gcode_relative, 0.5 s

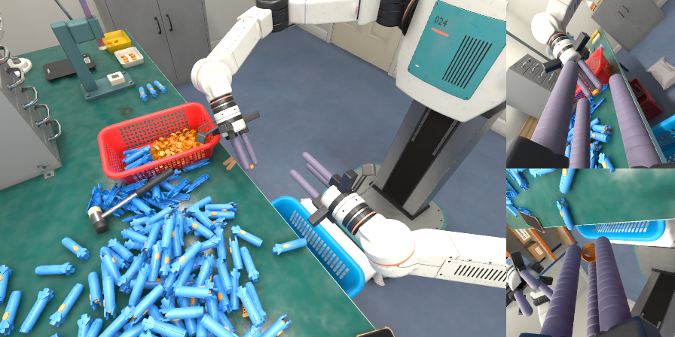R 681 -125 880, 0 68 -74, 39 -68 -62, 21. L 608 6 951, 0 -100 0, -79 0 -61, 42. Camera 933 310 1439, -34 -56 -75, -84 54 -2

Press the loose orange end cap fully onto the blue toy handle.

T1 G91 G1 X-31.5 Y27.5 Z30.8 A20.7 B0.0 C0.1 S0.2
T2 G91 G1 X-0.6 Y-12.7 Z0.4 A0.3 B-12.2 C0.0 S42.1
